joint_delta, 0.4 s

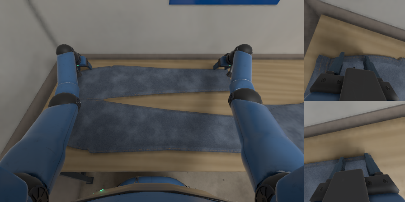R joints 20 59 37 11 -67 -22, 799 -442 833, 50 0 -87, -1 -100 0, 61. L joints 19 55 43 6 -69 -12, 796 433 833, 50 6 -87, 12 -99 0, 61. Torso joints 530. Base. Head 0 55. Camera 103 0 1445, 57 0 -82, 0 -100 0

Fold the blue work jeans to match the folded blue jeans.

R501506480504513490500 L500499495500506501500 B500500500 E501500
